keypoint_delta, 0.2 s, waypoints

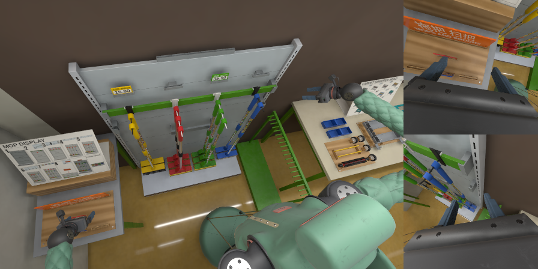R 681 883 681, -58 70 42, 59 0 81, 60. L -506 1149 43, -11 88 46, 97 0 24, 102. Base. Camera 1355, 8 91 41, 100 -9 0

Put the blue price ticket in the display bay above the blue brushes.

R500500500 L474537463499500500499499500 B500500500
